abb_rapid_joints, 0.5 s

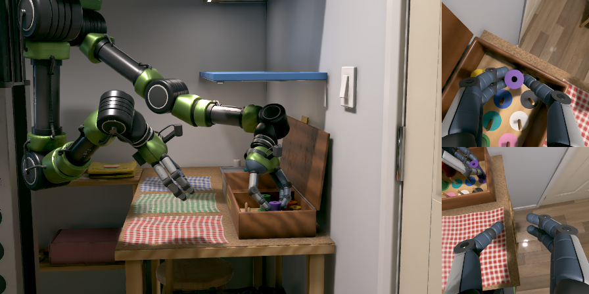R joints 49 -13 136 61 -115 63, 394 -360 144, 61 -4 -79, -8 -100 -1, 38, tips 0 -29 146, 12 27 146, -12 27 147. L joints -32 51 35 48 -91 42, 613 -258 76, 19 -46 -87, -92 -38 0, 21, tips 0 19 145, 12 -19 146, -12 -19 146. Torso joints 578. Base. Camera 383 -1587 410, 7 99 -14, 100 -8 -1
T_ROB_R: MoveAbsJ [49.5,-12.9,136.0,61.1,-115.4,63.2], vmax, fine, tool0;
T_ROB_R: g_MoveTo 38.2;
T_ROB_R: Set_thumb [0.0,-28.6,145.8];
T_ROB_R: Set_index [11.5,26.6,146.4];
T_ROB_R: Set_middle [-11.5,27.0,146.9];
T_ROB_L: MoveAbsJ [-32.2,51.0,34.9,48.0,-90.6,41.7], vmax, fine, tool0;
T_ROB_L: g_MoveTo 21.4;
T_ROB_L: Set_thumb [0.0,19.3,145.3];
T_ROB_L: Set_index [11.5,-19.1,146.4];
T_ROB_L: Set_middle [-11.5,-19.4,146.2];
Set_torso [578.3];
Set_base [0.0,0.0,0.0];

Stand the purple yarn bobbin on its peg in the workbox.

T_ROB_R: Set_index [11.5,27.2,146.3];
T_ROB_R: Set_middle [-11.5,27.5,146.9];
T_ROB_L: MoveAbsJ [-32.1,51.1,33.6,48.0,-89.9,40.8], vmax, fine, tool0;
T_ROB_L: g_MoveTo 6.8;
T_ROB_L: Set_thumb [0.0,8.7,141.5];
T_ROB_L: Set_index [11.5,-9.7,143.3];
T_ROB_L: Set_middle [-11.5,-10.0,142.9];
Set_base [0.0,0.1,0.0];
